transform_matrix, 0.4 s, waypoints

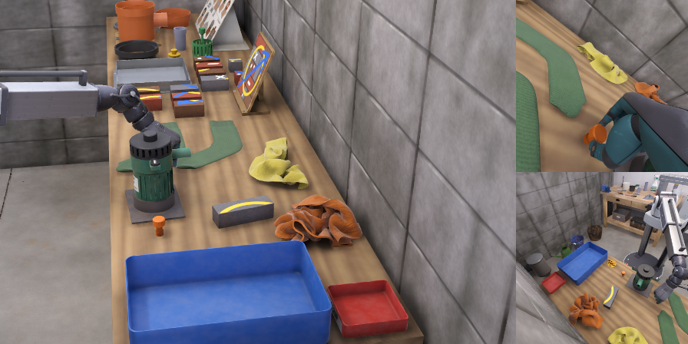R 673 477 46, -1 0 -100, 100 -2 -1, 7, tips 15 27 122, 16 66 123, 7 33 70, -8 29 64, -17 31 56. Base. Camera 982 -1387 990, -2 89 -46, 100 3 1
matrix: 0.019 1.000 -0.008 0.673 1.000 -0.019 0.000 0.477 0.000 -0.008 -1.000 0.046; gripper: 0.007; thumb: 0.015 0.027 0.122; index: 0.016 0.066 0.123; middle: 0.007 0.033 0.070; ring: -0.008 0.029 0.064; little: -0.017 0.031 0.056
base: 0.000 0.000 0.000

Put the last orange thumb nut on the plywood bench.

matrix: 0.019 1.000 -0.008 0.673 1.000 -0.019 0.000 0.477 0.000 -0.008 -1.000 0.039; gripper: 0.000; thumb: 0.018 0.048 0.115; index: 0.018 0.045 0.118; middle: 0.007 0.033 0.069; ring: -0.008 0.029 0.063; little: -0.017 0.031 0.057
